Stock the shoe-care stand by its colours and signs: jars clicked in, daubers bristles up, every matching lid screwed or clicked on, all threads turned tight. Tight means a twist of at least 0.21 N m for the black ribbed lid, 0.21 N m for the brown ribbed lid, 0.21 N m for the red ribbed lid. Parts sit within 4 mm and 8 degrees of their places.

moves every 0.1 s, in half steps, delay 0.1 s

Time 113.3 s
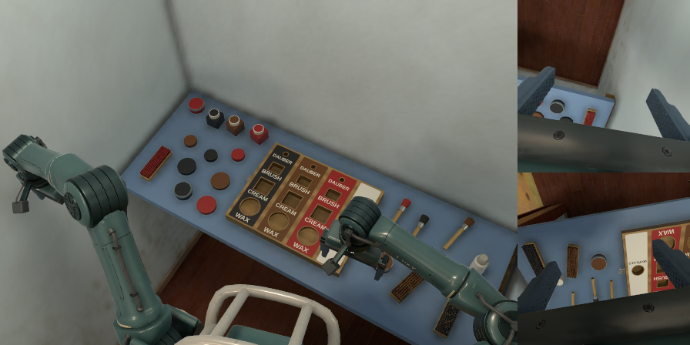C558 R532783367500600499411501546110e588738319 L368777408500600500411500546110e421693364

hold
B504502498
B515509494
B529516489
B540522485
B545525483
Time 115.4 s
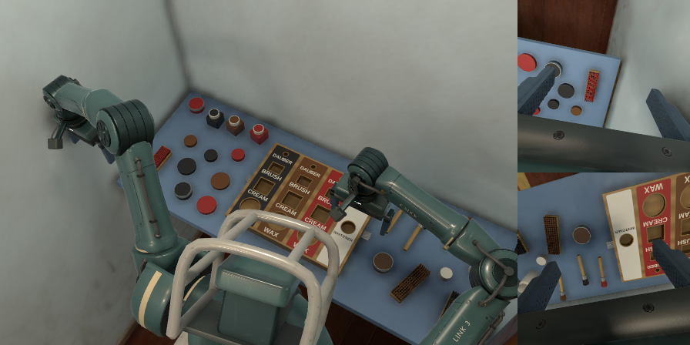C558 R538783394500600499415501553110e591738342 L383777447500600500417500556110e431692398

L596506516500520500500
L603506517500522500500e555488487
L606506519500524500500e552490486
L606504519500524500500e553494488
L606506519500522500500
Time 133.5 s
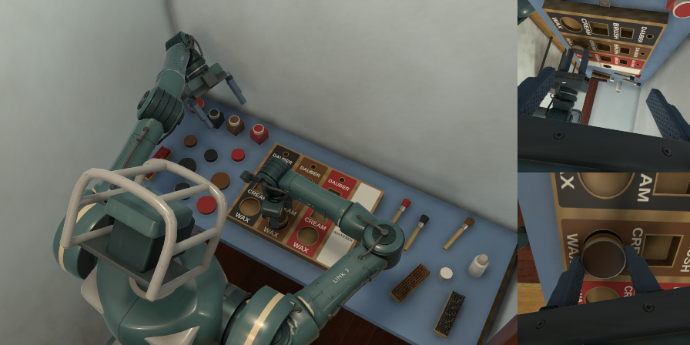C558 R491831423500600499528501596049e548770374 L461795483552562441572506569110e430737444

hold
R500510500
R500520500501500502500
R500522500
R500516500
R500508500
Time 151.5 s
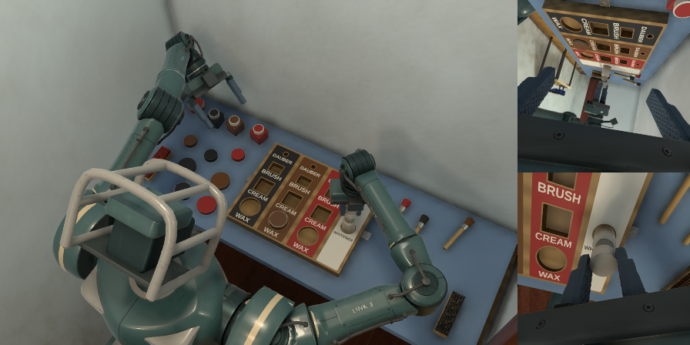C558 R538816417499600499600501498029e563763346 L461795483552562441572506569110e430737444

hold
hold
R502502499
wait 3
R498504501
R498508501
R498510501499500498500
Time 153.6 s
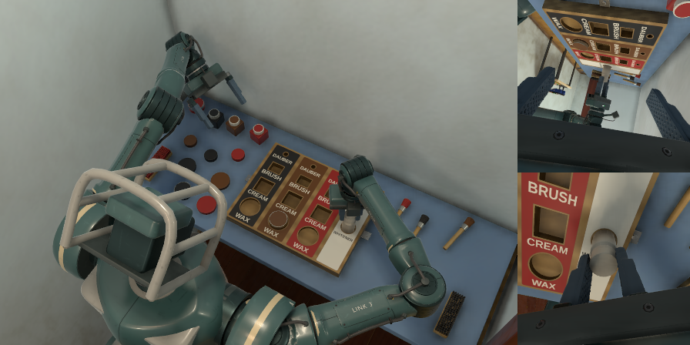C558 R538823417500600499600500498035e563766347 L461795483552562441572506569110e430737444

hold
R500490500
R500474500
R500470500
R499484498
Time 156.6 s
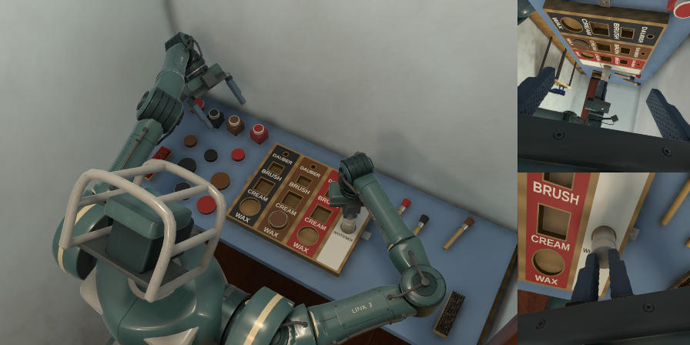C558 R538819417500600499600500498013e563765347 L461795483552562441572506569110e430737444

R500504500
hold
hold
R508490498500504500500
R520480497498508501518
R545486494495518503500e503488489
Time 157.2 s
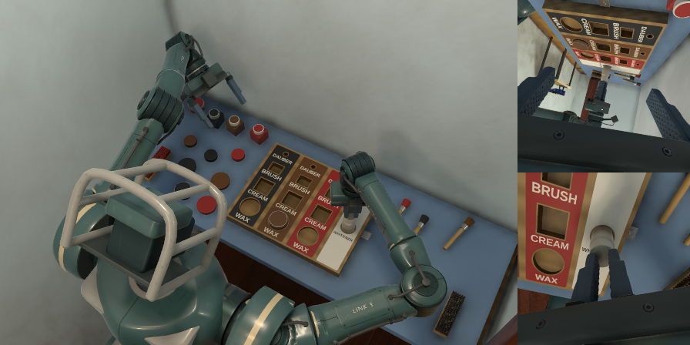C558 R540817416500600498600500495015e563764346 L461795483552562441572506569110e430737444

R568504489491528505500e504492484
R582518488491534505500
R586526488489534505500
R588528487488534503500
R586532488488534503500
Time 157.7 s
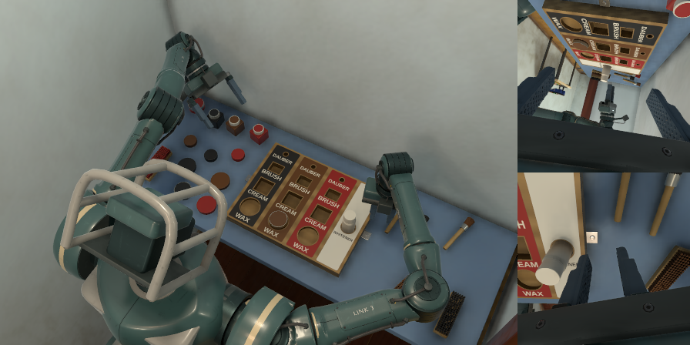C558 R561821413493599490594503465031e563765344 L461795483552562441572506569110e430737443

R586536488489536502500
R582542488488534500500
R559542490490522499500
R534536494495512499500
R515520498499506498500
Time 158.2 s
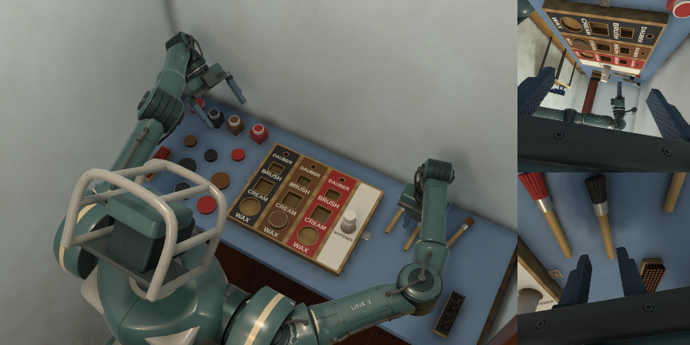C558 R579832410489598483582500442031e562769349 L461795483552562441572506569110e430737443

hold
hold
hold
hold
hold
R500512500
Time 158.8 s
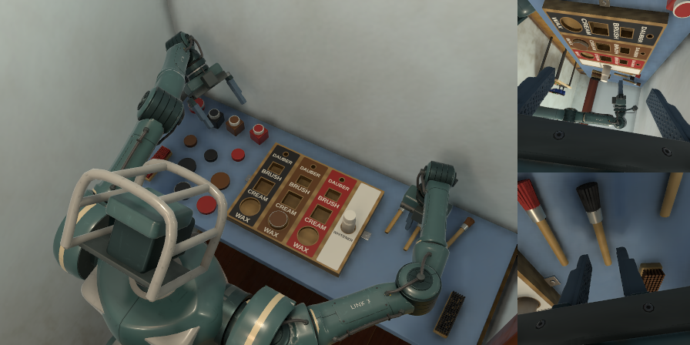C558 R580832410489598483581499442031e562770349 L461795483552562441572506569110e430737443

R500524500
R500534500501502502500
R500538500
R497532499500500500500
R500522500
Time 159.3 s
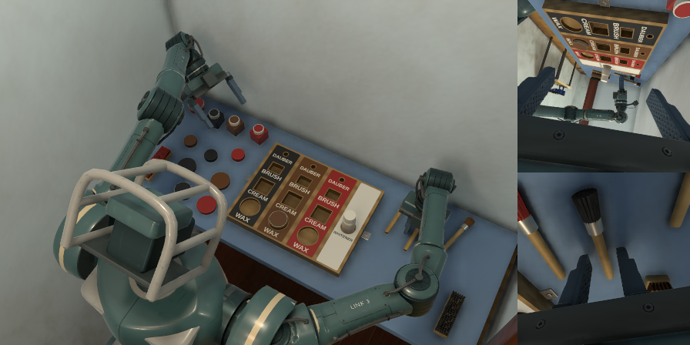C558 R580841410488598484581500441031e561773350 L461795483552562441572506569110e430737443

R500512500
hold
hold
R500500500500500500469
hold
hold
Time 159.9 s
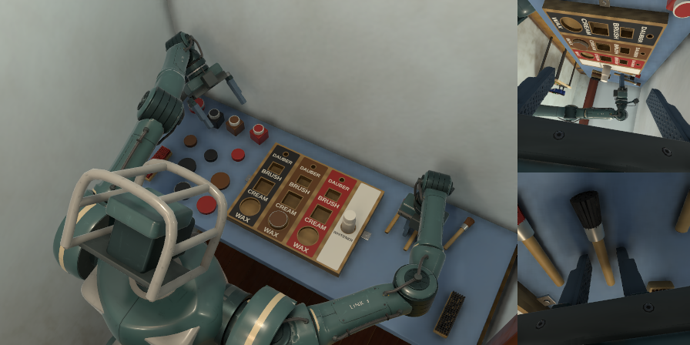C558 R580842410489598484581500441024e561774350 L461795483552562441572506569110e430737443

hold
hold
hold
hold
hold
R498492492500496500500
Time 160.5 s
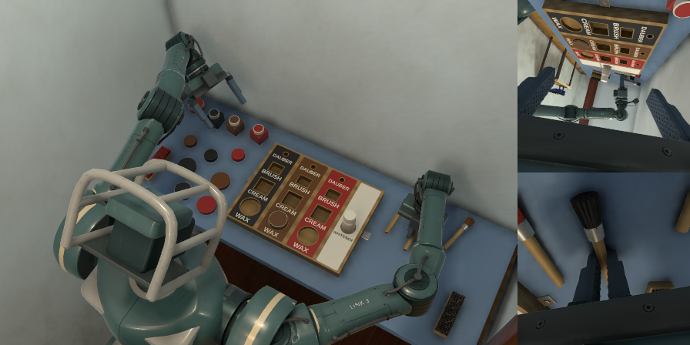C558 R580842410489598484581500441010e561774350 L461795483552562441572506569110e430737443

R493486485500490500500
R485492472500482500500
R480502459500474500500
R482508462500476500500
R486510473498482501500
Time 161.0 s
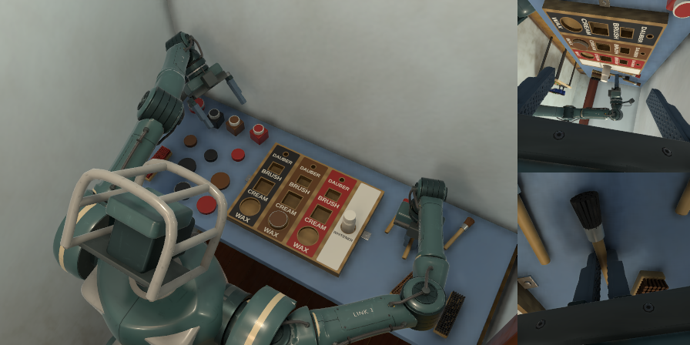C558 R576841402492598482590499456010e564773340 L461795483552562441572506569110e430737444

R492508486
R497504495500498500516
R500500500
hold
hold
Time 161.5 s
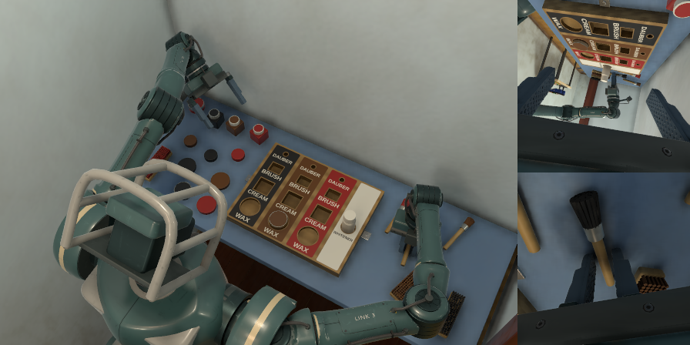C558 R575842401492598481592500460026e564773339 L461795483552562441572506569110e430737444

hold
hold
R502500503495500503500
R504500507489500505500
R503500510485500507500
R503498510484500508500
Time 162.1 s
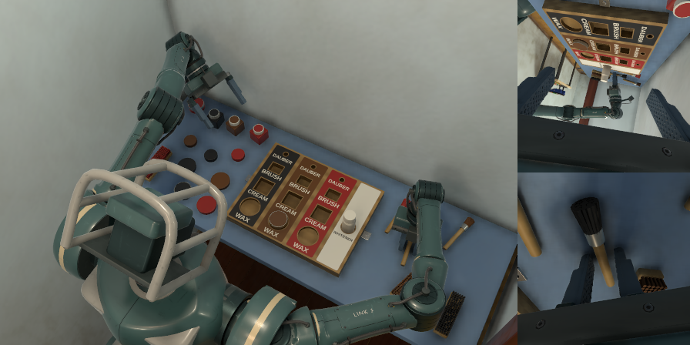C558 R576842402489596475591500460026e563773345 L461795483552562441572506569110e430737443

R505498511482500509500
R505498511482500509500
R503498510485500507500
R503498505489500505500
R502500503494500501500
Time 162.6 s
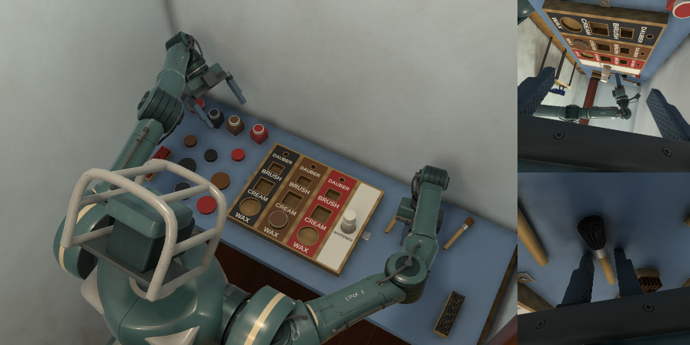C558 R577841405482590461591500459026e557775359 L461795483552562441572506569110e430737443

hold
R500500500
R500500500500500500474
hold
hold
hold
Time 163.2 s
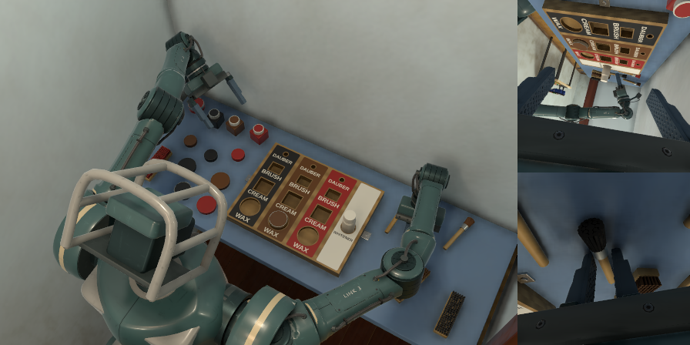C558 R577842405482590460591500460012e556775360 L461795483552562441572506569110e430737443

hold
hold
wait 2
R500474500
R498446501
R495422503503500498500
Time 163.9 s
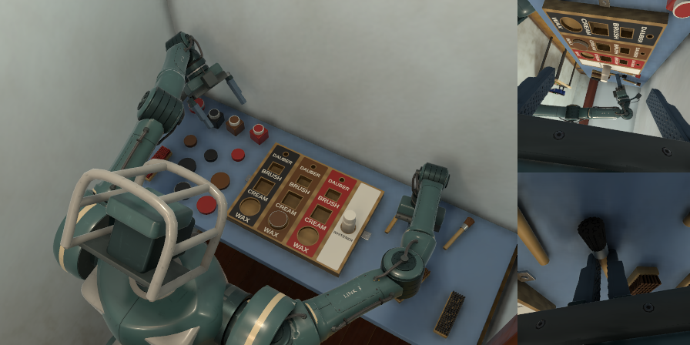C558 R577838405483590460591500460010e557773359 L461795483552562441572506569110e430737444

R488406507504502495500
R475402520508502490500e510444482 Le500498500
R460410531514504484500e507434484
R448430541518506480500
R437450547523506477500
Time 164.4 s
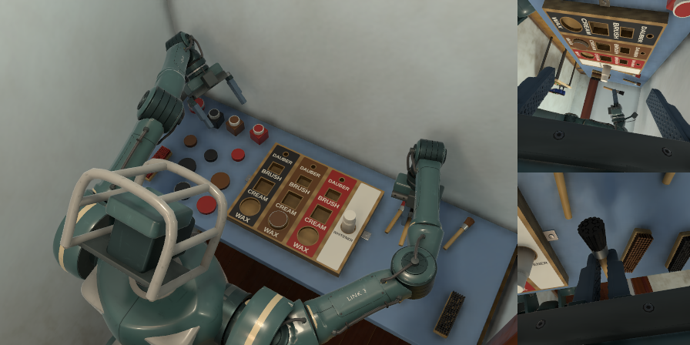C558 R570813410491595469590494457010e560758354 L461795483552562441572506569110e430737444

R433466555525506476500
R433474555527506474500
R433478555528506476500
R431476556528508476500
R430476554529508478500
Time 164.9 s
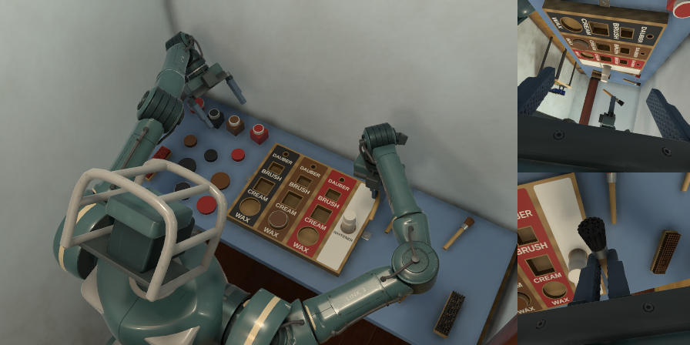C558 R552805425514599493585485449010e558753356 L461795483552562441572506569110e430737444

R430476554529506478500
R433474555529506478500
R433474555530506480500
R432474553531506479500
R432474553531506479500e459474548
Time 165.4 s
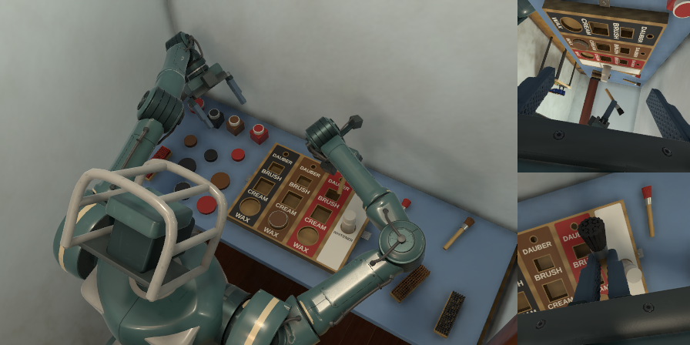C558 R532798440535592519578483440010e551748367 L461795483552562441572506569110e430737444

R431474556531506481500
R430472554531506481500
R432472553532504480500
R432470553534504482500
R430474554534504482500
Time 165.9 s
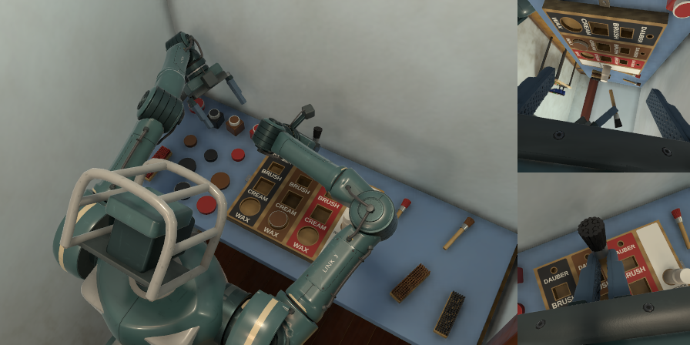C558 R513790455552574542572488431010e536742381 L461795483552562441572506569110e430737444

R431484556534502482500
R438508556530502484500
R448538557529502487500
R469568549520500490500
R489590540510498494500
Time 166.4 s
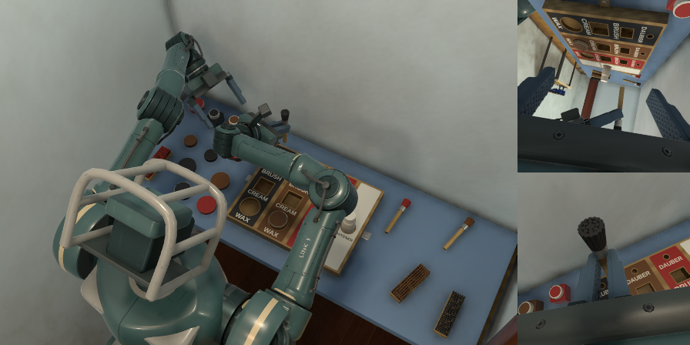C558 R497793471563551559569498427010e518749394 L461795483552562441572506569110e430737444

R504600530505498497500e478554518
R512600523
R512580516
R508556509
R505528504
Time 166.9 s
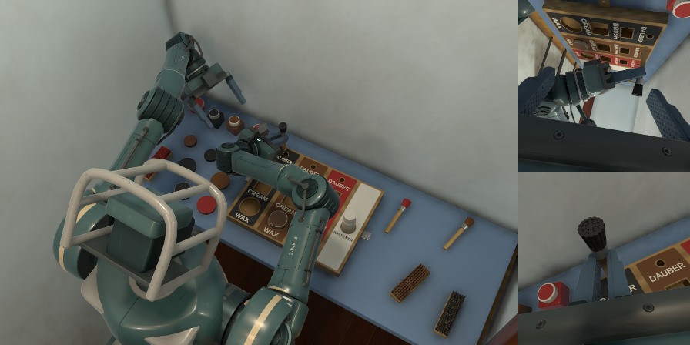C558 R498817478564547561569499428010e513762397 L461795483552562441572506569110e430737444

R501508502
hold
hold
R499510498
R499522498499500503500
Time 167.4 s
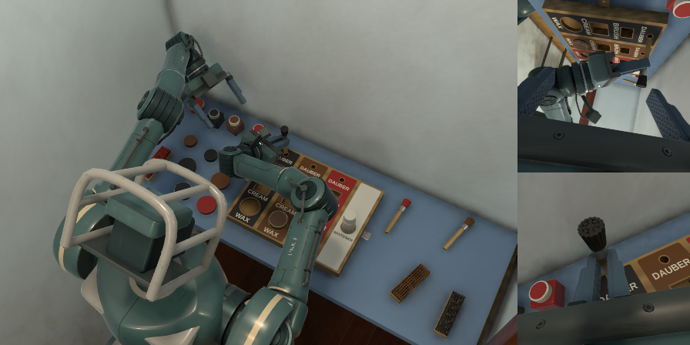C558 R498820478564547561569499428010e513764397 L461795483552562441572506569110e430737444

R500526500
R500526500
R500522500
R500514500
hold
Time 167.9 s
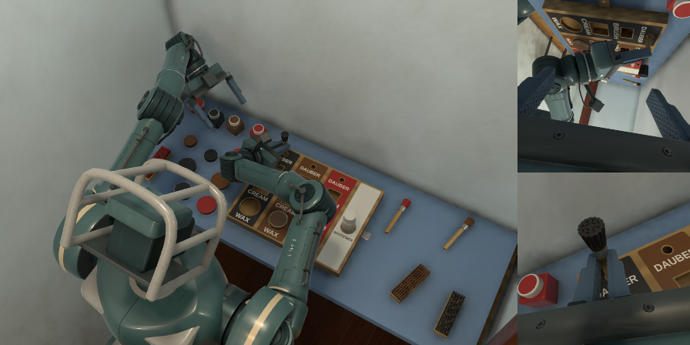C558 R498826478563548561569500428010e513767398 L461795483552562441572506569110e430737444

R500502500
hold
hold
R500502500500500500516
hold
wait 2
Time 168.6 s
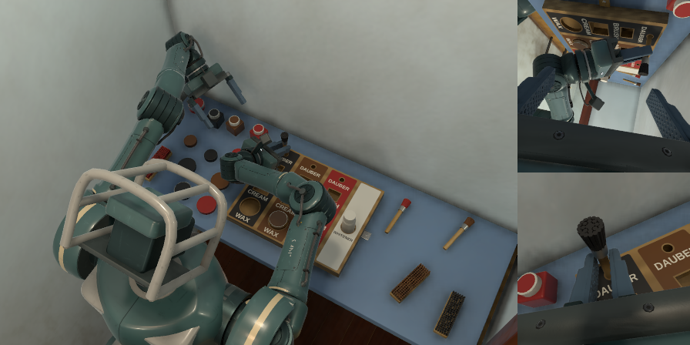C558 R498827478563548561569500428024e512768398 L461795483552562441572506569110e430737444

hold
hold
hold
hold
R487488487
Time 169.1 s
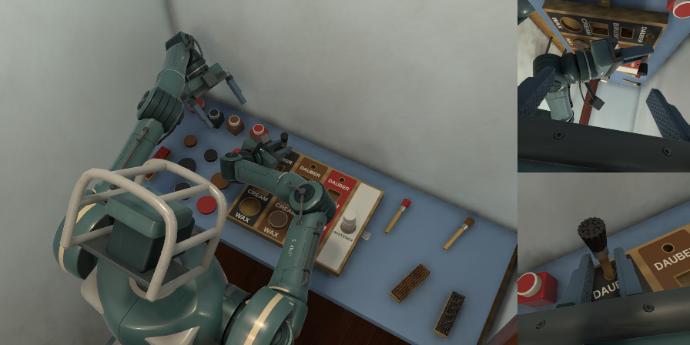C558 R498827478563548561569500428026e512768398 L461795483552562441572506569110e430737444

R473476472
R472470470
R485470472498500501500
R518478464494500506500
R551486453490500511506
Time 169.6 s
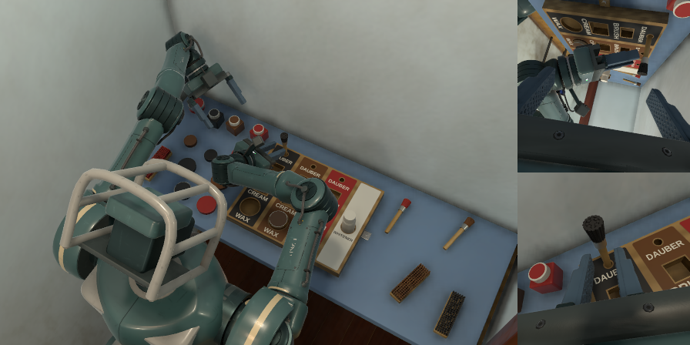C558 R494820471562550560570500428026e517762396 L461795483552562441572506569110e430737444

R573496446487502513500e585470455
R583502445485502514500e587474447
R585508444486500516500e590480436
R585510444484500517500
R585510444483500515500
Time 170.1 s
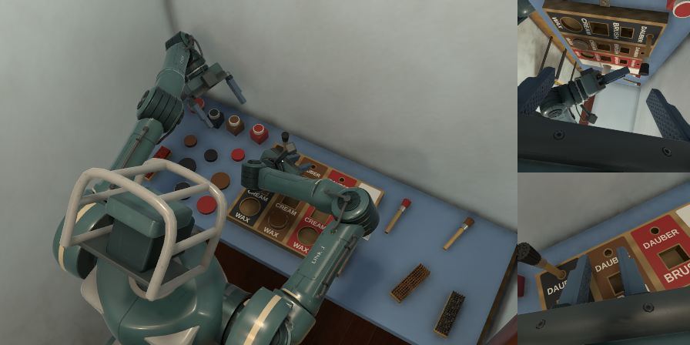C558 R515820455555565553569500428032e541756380 L461795483552562441572506569110e430737444

R586508445486500516500
R587510443486502516500e562490418
R587510443483502515500
R584508446483500515500
R583510445484500517500
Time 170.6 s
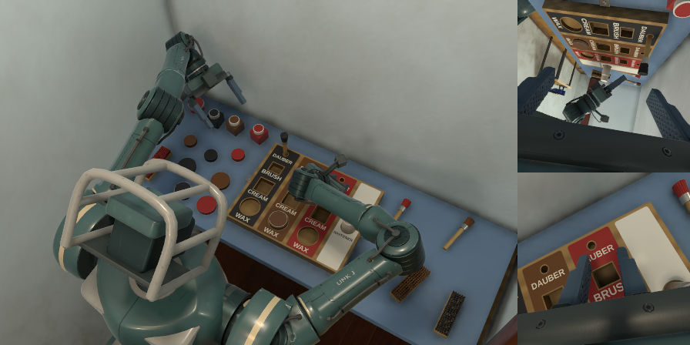C558 R538822440544579542569500427032e557754357 L461795483552562441572506569110e430737444

R585510444486500516500e534498414
R587508443486500516500e525498422
R585508444483500515500e518500430
R585508444483500515500
R583508445486500516500
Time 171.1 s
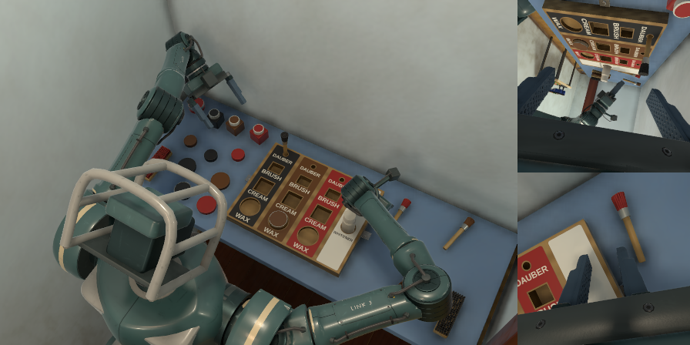C558 R562825424531590530569500428032e564755336 L461795483552562441572506569110e430737444

R584508442486500516500
R584508442485500514500
R586506445483500515500
R589508450483500515500
R590514459485500514500e500504512
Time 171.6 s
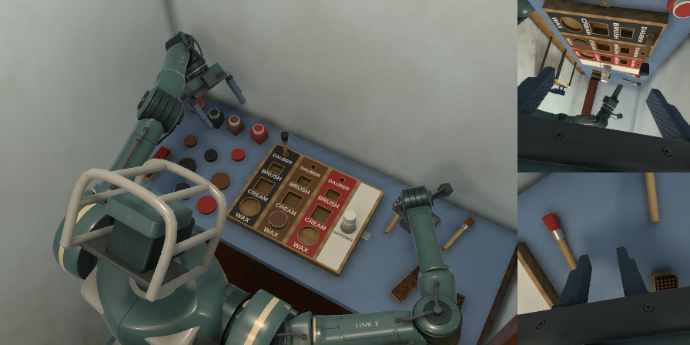C558 R585827409517597517569500427032e566758327 L461795483552562441572506569110e430737444

R588520484488500512500
R584524507489500509500
R562522521
R537516527497500502500
R518508517
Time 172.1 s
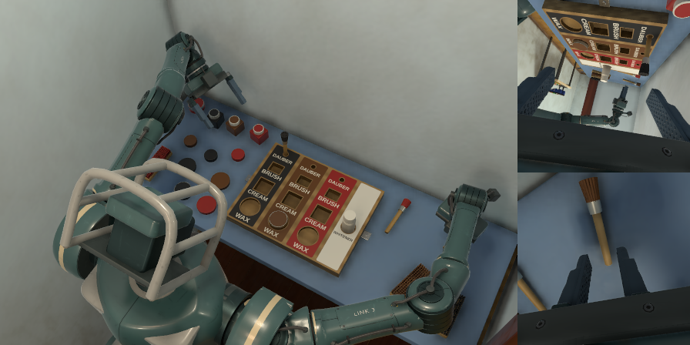C558 R606832408508599508569500427032e564762343 L461795483552562441572506569110e430737444

R504504507
R501500502
hold
R500502500
R499512498
R499522498
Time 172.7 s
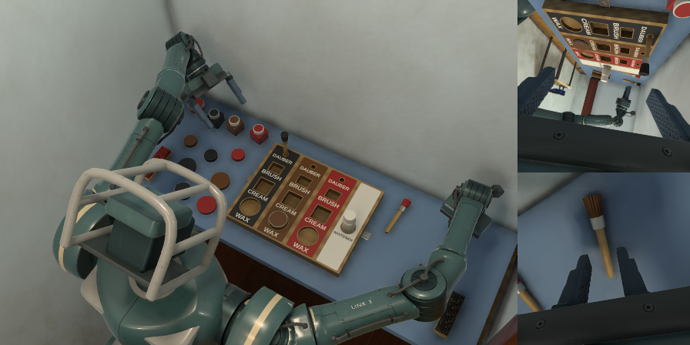C558 R607833410508599507569500427032e563763344 L461795483552562441572506569110e430737444

R499532498501500497500
R500536500
R500532500
R500522500
R500512500
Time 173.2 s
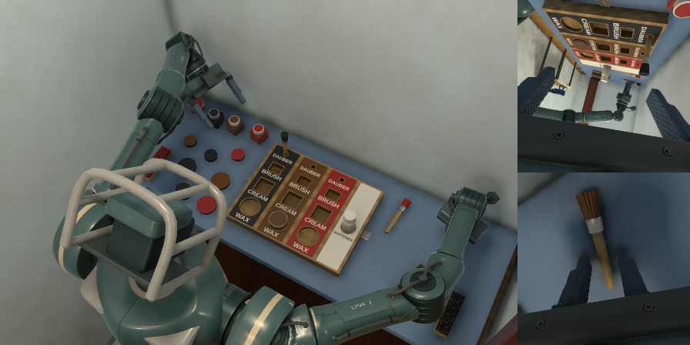C558 R607841409509599507569499427032e563766345 L461795483552562441572506569110e430737444

hold
hold
R500498500500500500468
hold
R500500500
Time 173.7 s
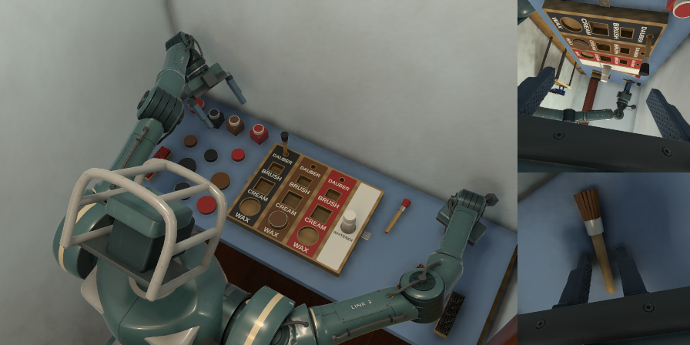C558 R607843409509599508569500427022e563767345 L461795483552562441572506569110e430737444

hold
hold
hold
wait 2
R498494497500496500500
R495488491500490500500
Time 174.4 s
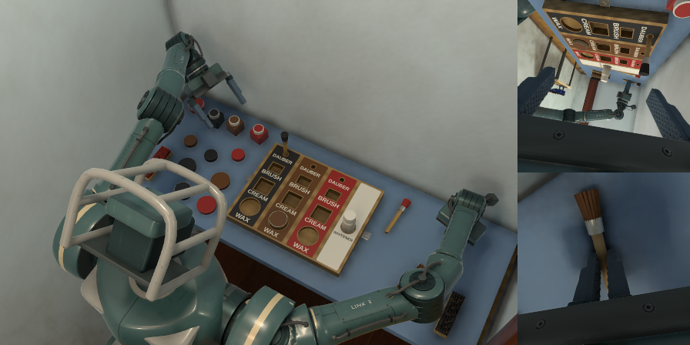C558 R607842409509599508569500428010e563767344 L461795483552562441572506569110e430737444

R490490480500482500500
R486496469499476503500
R483498464499470503500
R482500462500468500500
R482500462500468500500
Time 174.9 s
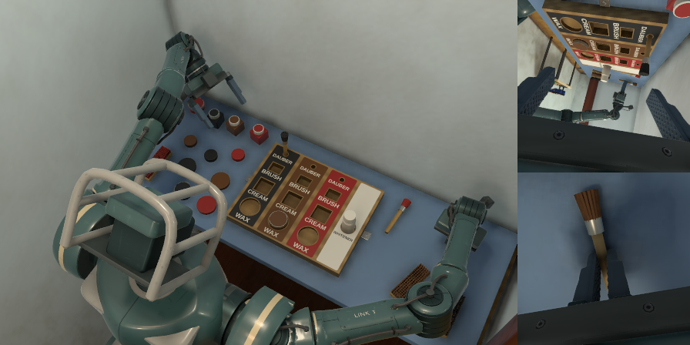C558 R603841402506599509583500444010e565765333 L461795483552562441572506569110e430737444

R482502462500468500500
R482502462500466500500
R482502462500466500500
R481502465501468502500
R482504466501472502500
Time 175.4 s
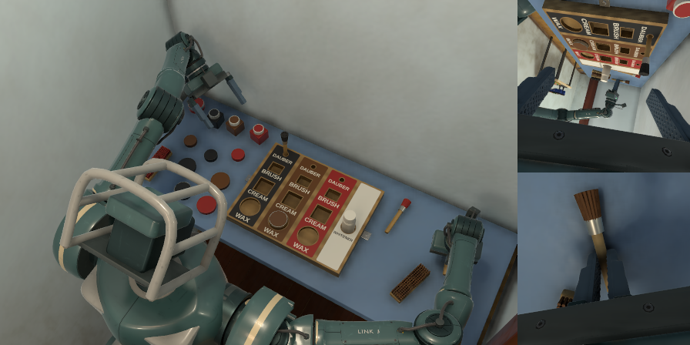C558 R598841392503599511596500473010e566765319 L461795483552562441572506569110e430737444

R486506473500478500500
R491506482500484500500
R495504491500492500500
R499502498500498500516
hold
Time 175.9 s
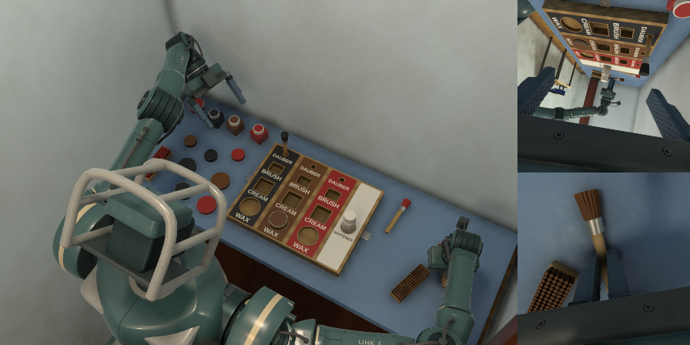C558 R595842386501599512599500489010e565765315 L461795483552562441572506569110e430737444

hold
hold
hold
hold
R500500500496500500500
R501500502488500500500
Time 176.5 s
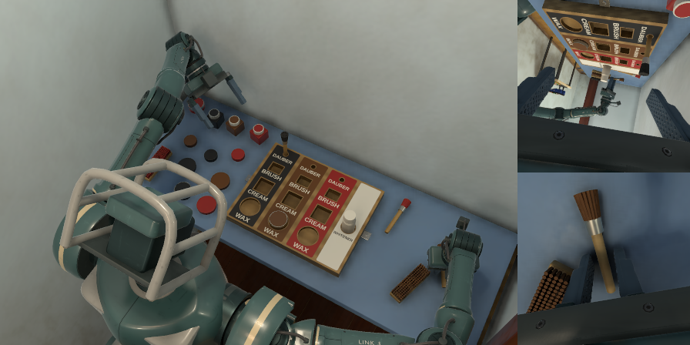C558 R595842386501599511599500488026e565765315 L461795483552562441572506569110e430737444

R500500504482500501500e503490540 Le498500501
R500500507480500503500
R501500506480500503500
R500500504480500503500
R500500504480500503500
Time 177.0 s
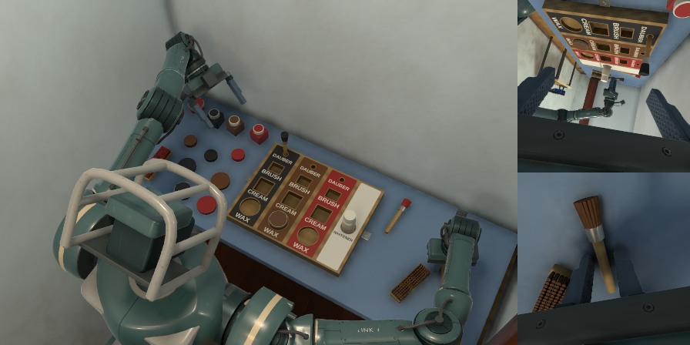C558 R596842388499600495599500488026e566764327 L461795483552562441572506569110e430737444

R499500505478500502500
R500500504478500502500
R500498504480500503500
R500498504480500503500
R501498506479500501500
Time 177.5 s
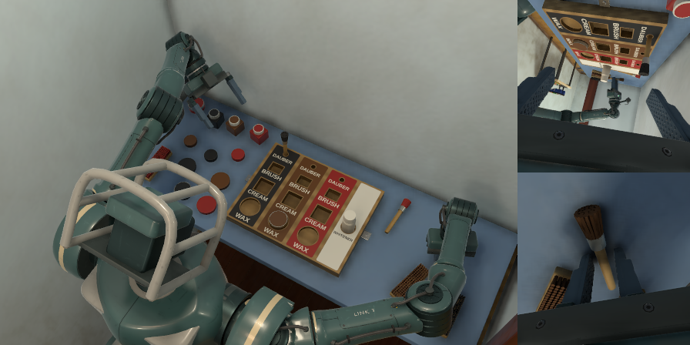C558 R596842389497597475599500488026e564765341 L461795483552562441572506569110e430737444

R500500507478500502500
R500500504480498503500
R500498504485498502500
R501498502488500500500
hold
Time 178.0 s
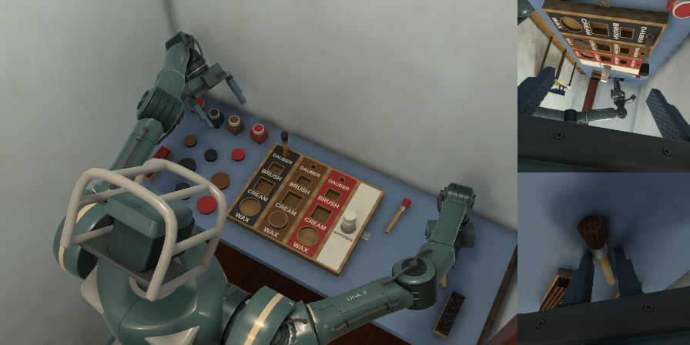C558 R596842390495591460599500489026e560767352 L461795483552562441572506569110e430737444

R500500500
hold
R501500502500500500474
hold
hold
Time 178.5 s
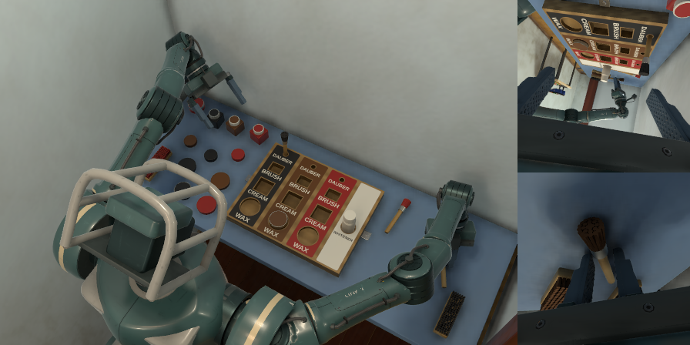C558 R596842391496590457599500489015e560768355 L461795483552562441572506569110e430737444

hold
hold
hold
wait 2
R498476501
R492450507503502498500
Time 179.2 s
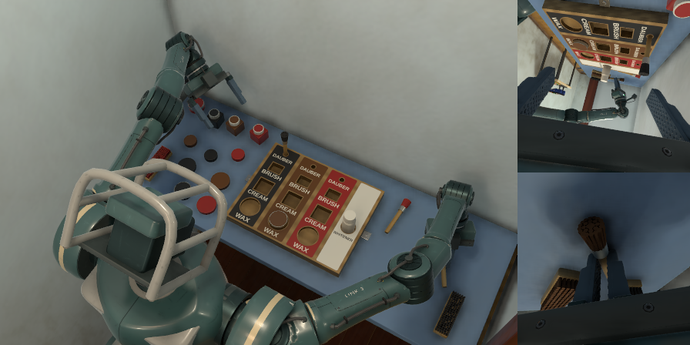C558 R596840391496590457599500489010e560767354 L461795483552562441572506569110e430737444

R476434522510504489500
R460430538515506482500
R448446550520510479500
R443466556524512478500
R441480557526512477500e500470488
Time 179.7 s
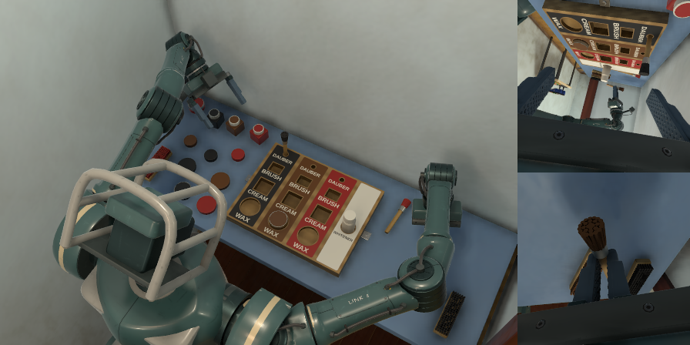C558 R585825401509595472597486481010e562756346 L461795483552562441572506569110e430737444

R440484560528512476500
R440486560529512478500
R442488559527510479500
R442486559528510481500
R440484560531512481500
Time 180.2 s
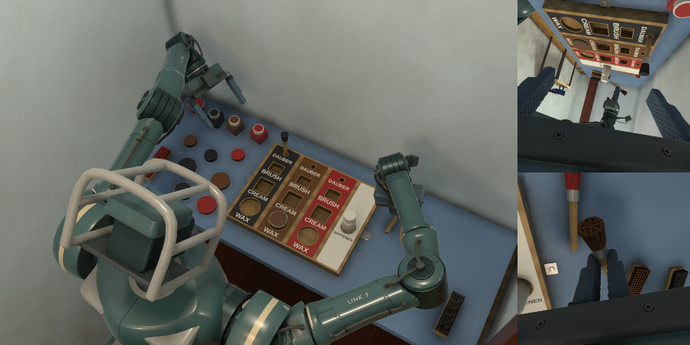C558 R569821417528596495590472465010e561750347 L461795483552562441572506569110e430737444

R439484558531512481500
R439486558532510483500
R440484560533510485500
R442484559533510485500e478486541
R439484558533510485500
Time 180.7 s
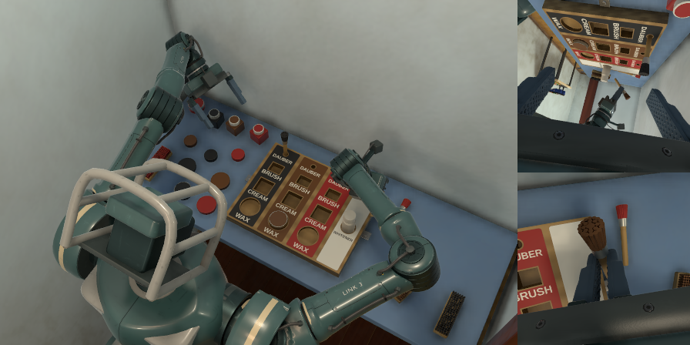C558 R552816434544588520580471448010e556747357 L461795483552562441572506569110e430737444

R441482557534510486500
R439482558534508486500
R439482558535508488500
R438482556533508489500
R438482556534506491500e458502554
